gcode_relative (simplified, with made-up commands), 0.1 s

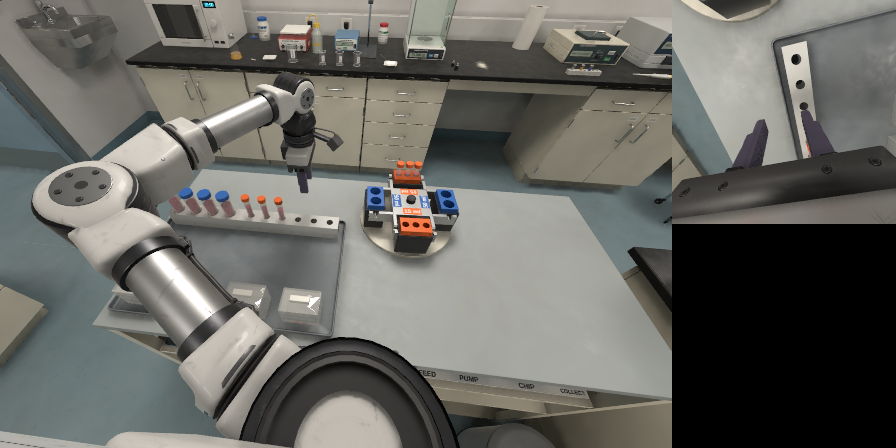R 752 140 165, 1 -1 -100, -100 -1 -1, 44. Base. Head 6 50. Camera 246 8 610, 64 7 -77, 11 -99 0

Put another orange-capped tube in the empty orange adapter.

G91 G1 X-9.1 Y19.5 Z-3.3
